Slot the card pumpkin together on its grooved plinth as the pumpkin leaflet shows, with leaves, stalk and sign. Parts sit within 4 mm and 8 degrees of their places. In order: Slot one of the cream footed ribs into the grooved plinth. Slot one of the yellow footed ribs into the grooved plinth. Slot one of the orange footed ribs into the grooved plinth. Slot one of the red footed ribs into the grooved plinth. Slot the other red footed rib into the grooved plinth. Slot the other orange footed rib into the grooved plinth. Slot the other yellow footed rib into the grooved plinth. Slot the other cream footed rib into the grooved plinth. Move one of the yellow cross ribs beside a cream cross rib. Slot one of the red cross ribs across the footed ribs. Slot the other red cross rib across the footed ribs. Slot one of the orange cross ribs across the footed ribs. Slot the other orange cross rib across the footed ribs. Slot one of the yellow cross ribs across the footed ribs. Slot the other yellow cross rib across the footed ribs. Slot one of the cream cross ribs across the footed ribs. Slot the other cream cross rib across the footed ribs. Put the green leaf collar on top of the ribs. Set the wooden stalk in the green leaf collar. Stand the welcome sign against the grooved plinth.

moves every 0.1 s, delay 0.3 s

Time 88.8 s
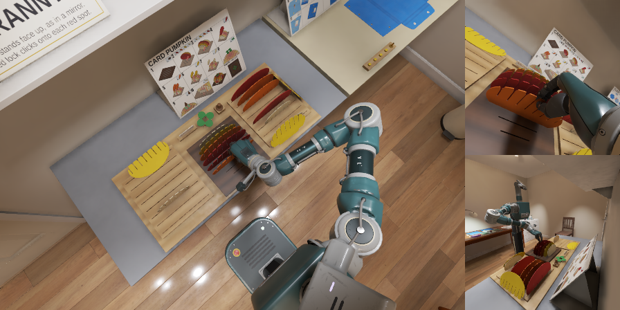C573 R501736324478595523441468574000t515540624i524552625m506553625r490543556l478542551e598669327

Ri500501500m500501500
Rt500498500i500501500m500502500
Rt500498500i500503500m500502500
Rt500498500i500503500m500503500
Rt500493500i500510500m500508500r500498504l500498502
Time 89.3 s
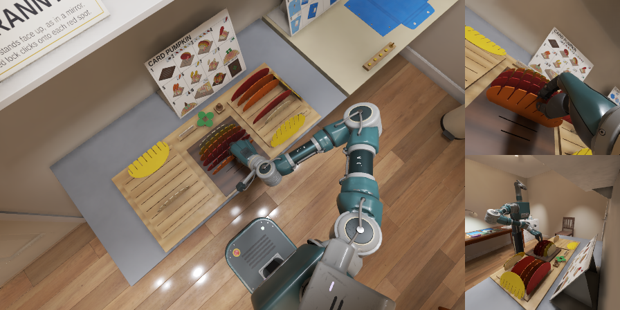C573 R501737324478595523441468574000t514538624i524553626m507554625r490543556l478542551e597669327

Ri500508500r500499504l501497503
Rr500498507l501498506
Rl500500504
R500494498r500500503l500500503
